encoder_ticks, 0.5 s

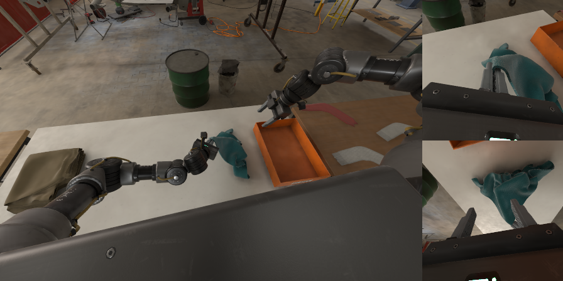R joints 98 63 -109 112 -55 4 52, 497 -341 280, 18 34 -92, -98 8 -17, 70. L joints 47 10 -103 102 30 -63 -136, 489 -94 166, 72 -44 -54, -58 -80 -11, 3. Torso joints 916. Base. Head -12 58. Camera 118 -15 777, 52 -11 -85, -21 -98 0
3159,2762,804,3324,1421,2090,2638,70,2581,2166,877,3203,2391,1328,505,3,916,0,0,2048,1912,2707

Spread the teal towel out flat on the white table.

3142,2825,829,3295,1479,2194,2593,70,2579,2255,1099,3339,2096,1289,636,0,916,0,0,2048,1913,2707
